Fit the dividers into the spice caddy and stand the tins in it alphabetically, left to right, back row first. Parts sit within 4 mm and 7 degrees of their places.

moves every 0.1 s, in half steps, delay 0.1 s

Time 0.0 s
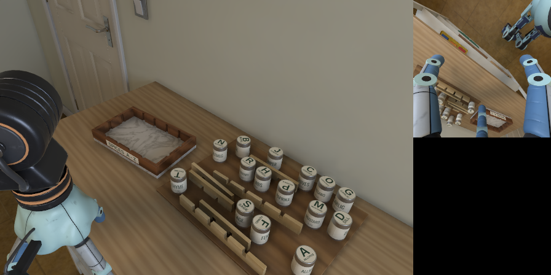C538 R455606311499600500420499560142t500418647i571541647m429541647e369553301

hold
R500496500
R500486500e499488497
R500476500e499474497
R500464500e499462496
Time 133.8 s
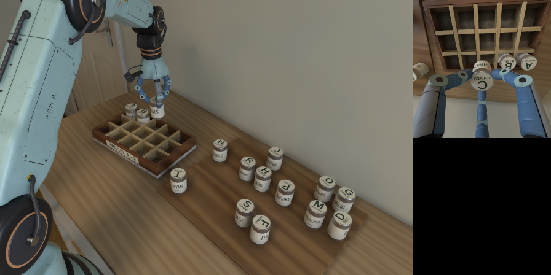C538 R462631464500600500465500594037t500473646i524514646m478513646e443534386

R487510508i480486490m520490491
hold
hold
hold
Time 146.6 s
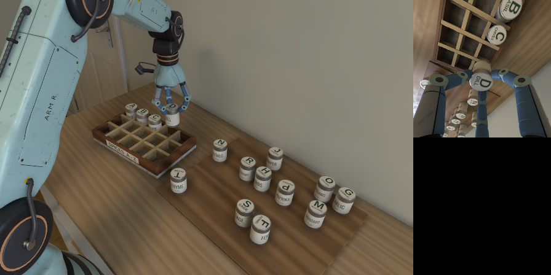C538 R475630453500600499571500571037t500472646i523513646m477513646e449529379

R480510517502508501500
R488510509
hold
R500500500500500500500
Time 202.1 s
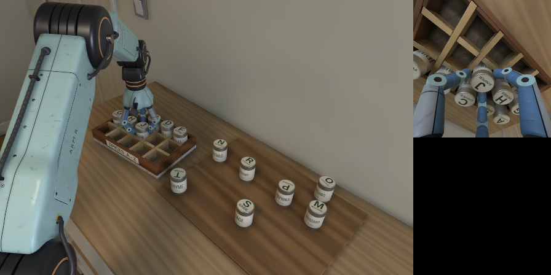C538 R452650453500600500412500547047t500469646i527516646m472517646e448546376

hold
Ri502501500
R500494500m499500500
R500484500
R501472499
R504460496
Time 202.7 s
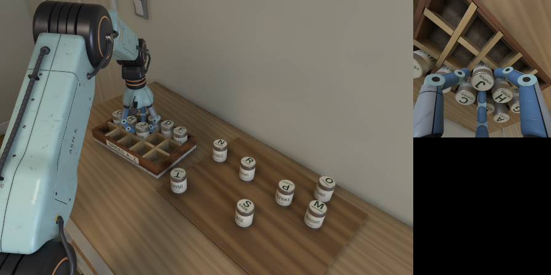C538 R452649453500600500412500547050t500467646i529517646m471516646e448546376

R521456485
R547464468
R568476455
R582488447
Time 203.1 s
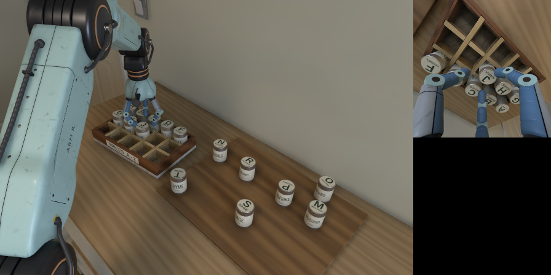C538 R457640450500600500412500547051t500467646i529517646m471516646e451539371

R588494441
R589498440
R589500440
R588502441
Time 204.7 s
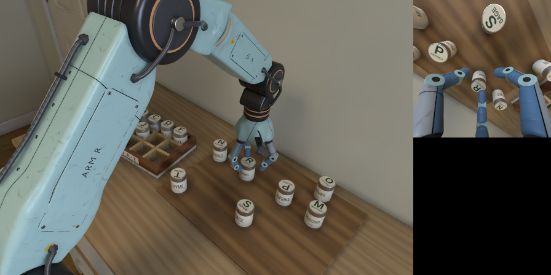C538 R533639397499600500412499547051t500467646i529517646m471516646e484528344

R589500440
R589502440
R582502444
R575504448499502499500
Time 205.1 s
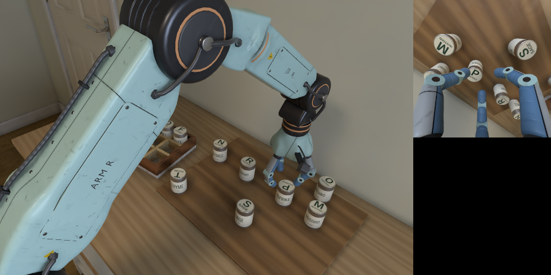C538 R553639384499600500412499547051t500467646i529517646m471516646e493531339

R564504456
R552506465
R538508476
R524510485
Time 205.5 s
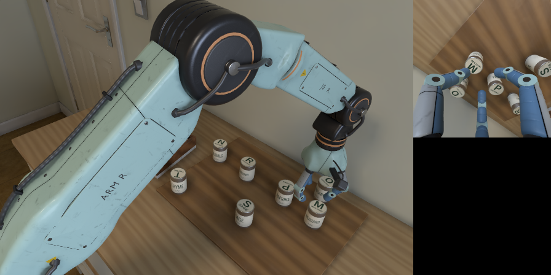C538 R567640374499600500412499548051t500467646i529517646m471516646e501535335

R514508492
hold
R500502500
hold
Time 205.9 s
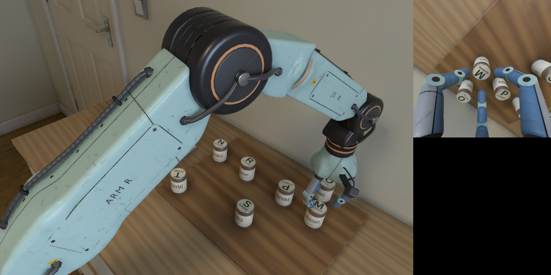C538 R571641372499600500412500548051t500467646i529517646m471516646e503537335

hold
R501514501
R500528503
R500534503
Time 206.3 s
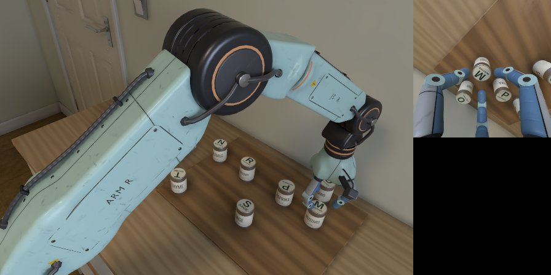C538 R571644372500600500412500548051t500467646i529517646m471516646e504538335

R500532500
R500526500
R500518500
R500514500
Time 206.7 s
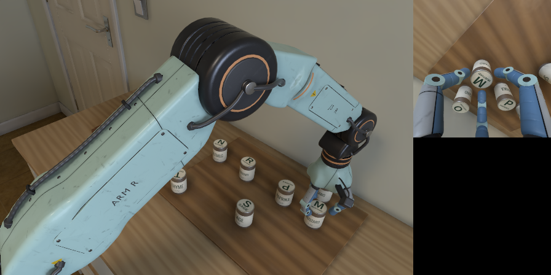C538 R571650372500600500412500548051t500467646i529517646m471516646e506541336

R500508500
R500504500
hold
hold
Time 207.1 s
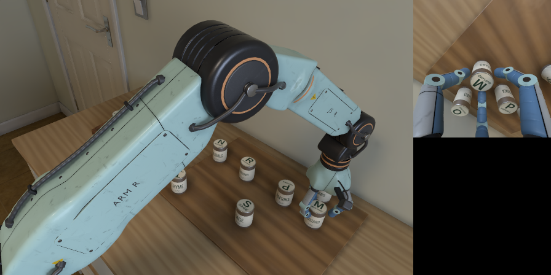C538 R571651372500600500412500548051t500467646i529517646m471516646e506542337

hold
Rt500504500i497498500m504498500
hold
Rt500504500i497498500
Rt500504500i497498500m504498500
Rt500504500i497498500m504498500
Rt500502500i497498500
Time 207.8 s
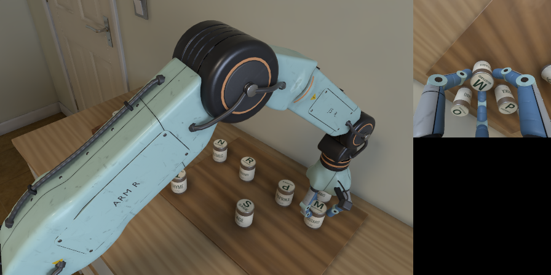C538 R571651372500600500412500548043t500471646i526515646m475515646e506542337

Rt500502499m503498499
Rt500509497i489494496m511493496
Rt500516494i481489491m519489491
Rt500518493i479488489m521488489
hold
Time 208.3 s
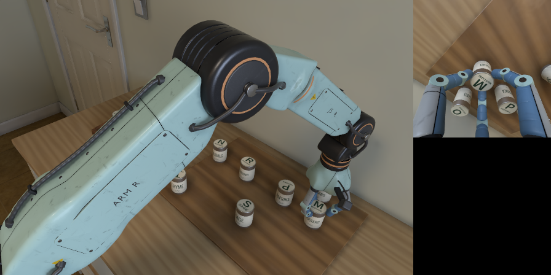C538 R571651372500600500412500548038t500473646i524514646m477514646e506542337

Rm520488490
Ri480489490
hold
R500494500
R500484500
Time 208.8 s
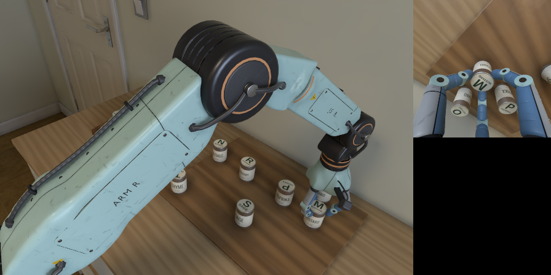C538 R571651372500600500412500548037t500473646i524514646m477514646e506542337

R499472499
R499458499
R499442501
R494428503
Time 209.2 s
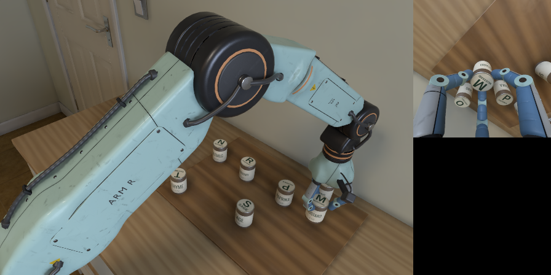C538 R571644372500600500412500548037t500473646i524514646m477514646e505539336

R476430515
R448444535
R426464551
R416482555500498500500
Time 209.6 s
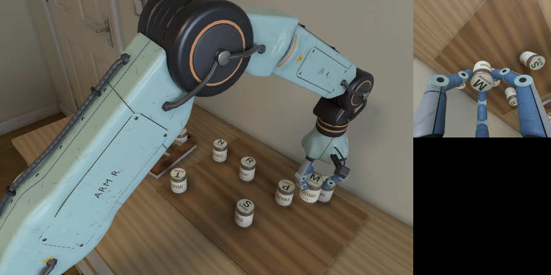C538 R563630377500600500412500548037t500473646i524514646m477514646e497532335

R413494558
R413500558
R413500558
R415500556m519487490
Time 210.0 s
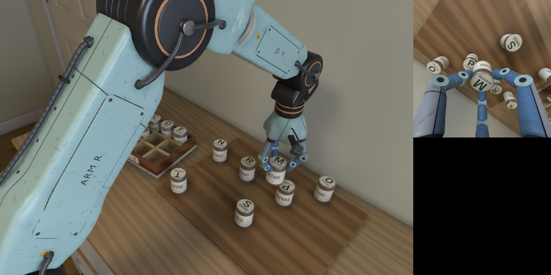C538 R544629390501600500412501547037t500473646i524514646m477514646e487526338

R413500558
R413500558
R413498558
R413500558
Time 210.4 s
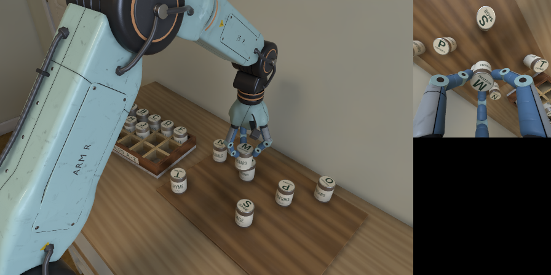C538 R525629403501600500412501547037t500473646i523514646m477513646e478523343

R412500559i481488491
R413500558
R415500556
R415500556
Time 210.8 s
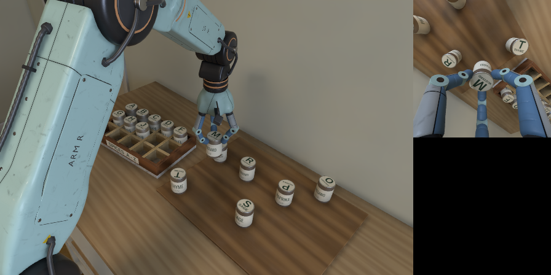C538 R506629416501600499412501547037t500473646i523514646m477513646e471523348

R413500558
R412500556
R413500555
R415500556501498501500
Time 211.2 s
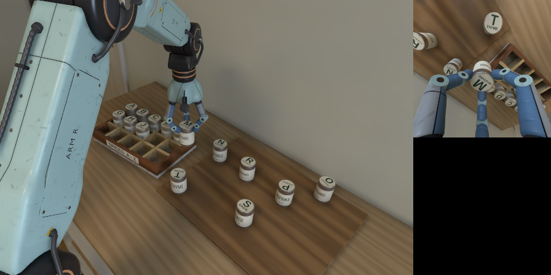C538 R487629428501600499412501547037t500473646i523514646m477513646e463525354

R419502555
R423504551
R436506541
R449508534
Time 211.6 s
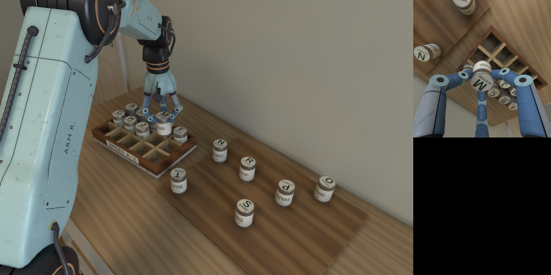C538 R470630440501600499411501546037t500473646i523514646m477513646e456530361

R465510524
R479512515
R489510508
hold
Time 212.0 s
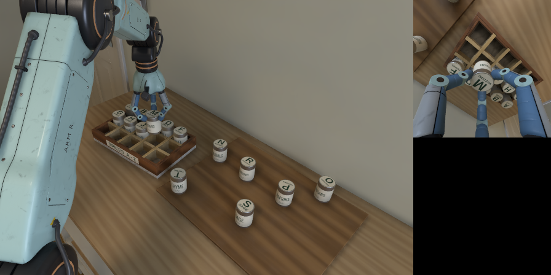C538 R463632445500600499411501546037t500473646i523514646m477513646e453533366

hold
hold
R501510499
R503522500
R501530501
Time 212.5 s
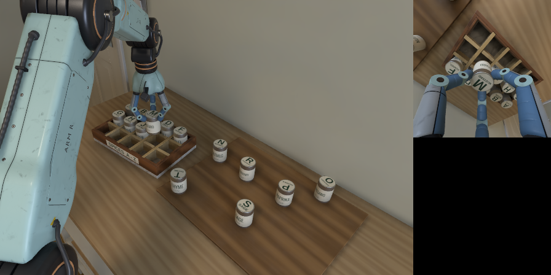C538 R462633445500600500411500546037t500473646i523514646m477513646e453534366

R500532500
R500526500
R500520500
R500516500
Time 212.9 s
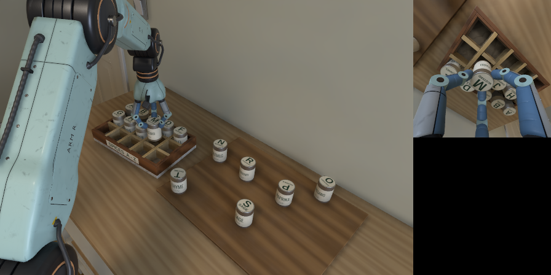C538 R463640445500600500411500546037t500473646i523514646m477513646e453536368

R500518500t500517492i482487491
R500520500
R500524500
R500526500
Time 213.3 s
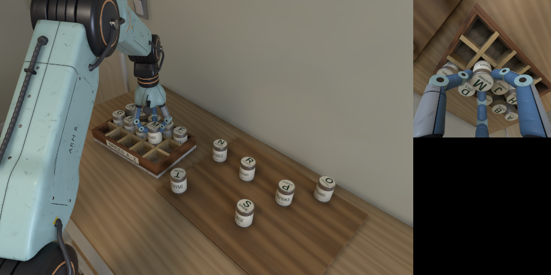C538 R463644445500600500411500546037t500473646i524513646m477513646e453538370

R500524500
R500518500
R500510500
R500506500
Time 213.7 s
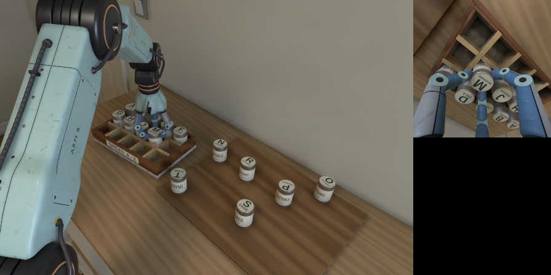C538 R463649445500600500411500546037t500473646i524513646m477513646e454540371

R500504500
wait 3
Rt500509497i490494496m510493496
Rt500500501i499500500m501500500
Rt500498500i502501500m498501500
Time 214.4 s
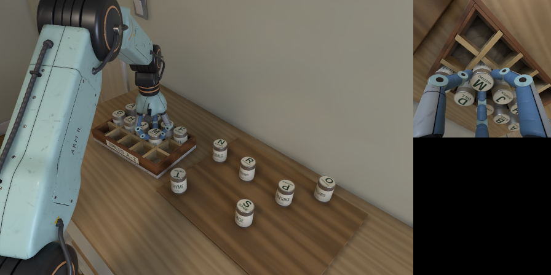C538 R463650445500600500411500546040t500472647i525514646m476514646e454540372

Rt500496500i503502500m497502500
Rt500497499i503501500
Ri502501500m498501500
Rt500499500m498501500
Rt500499500i501501500m498501500
Rt500498500m498501500
hold
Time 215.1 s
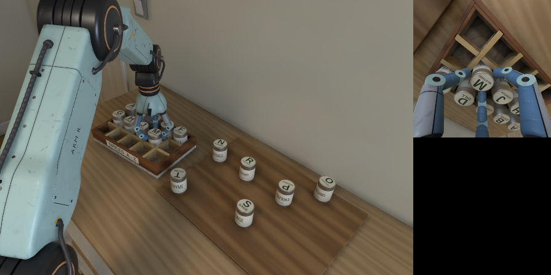C538 R463650445500600500411500546048t500468646i528516646m472516646e454540372

R500494500
R500484500
R501472499i501501500
R507458499
R528458494500498500500
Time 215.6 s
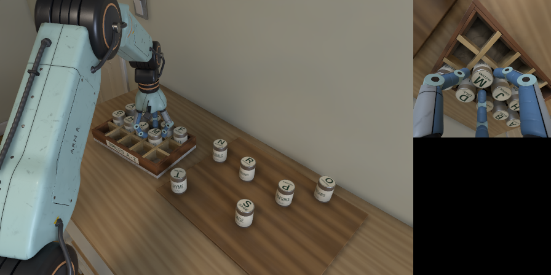C538 R463646445500600500411500546050t500467646i528516646m471516646e454539370

R558466488500496500500
R585478483500494500500
R599490481499492499500
R605496481499492499500
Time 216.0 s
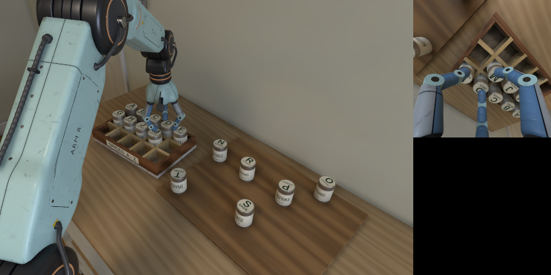C538 R474639442500600500410500544050t500467646i529517646m471516646e459536367

R608500478500494500500
R605502478500494500500
R593504481500494500500
R581506485501494499500
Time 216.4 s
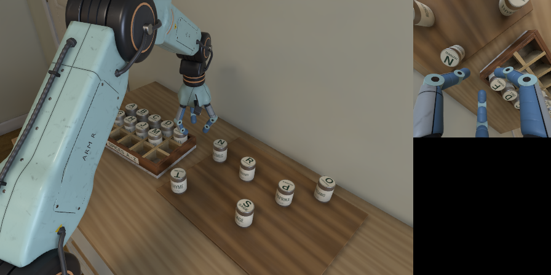C538 R497639438500600500408500539050t500467646i529517646m471516646e469537365

R562506489500494497500
R545508492
R528512494
R516510496500500500500
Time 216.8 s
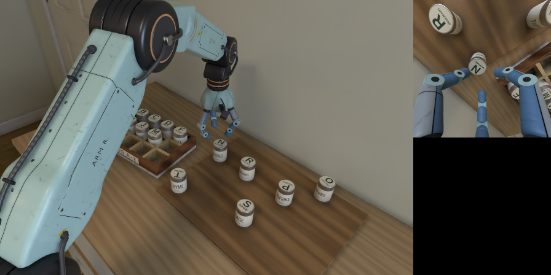C538 R512640435500600500406500535050t500467646i529517646m471516646e476540364

hold
hold
hold
hold
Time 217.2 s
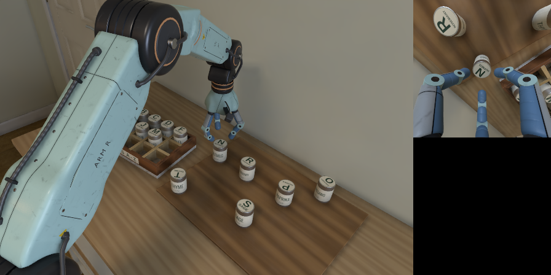C538 R514641434500600500406500535050t500467646i529517646m471516646e477541364

R501514496
R503530492
R503534494
R499530499
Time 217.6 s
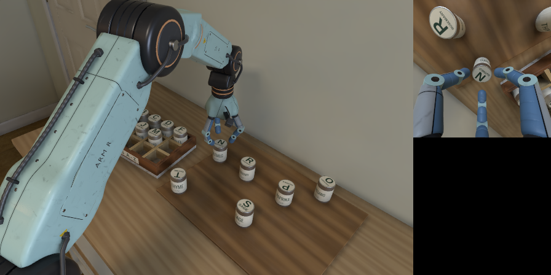C538 R514645433500600500406500535050t500467646i529517646m471516646e478542365

R500526500
R500520500
R500514500
R500508500
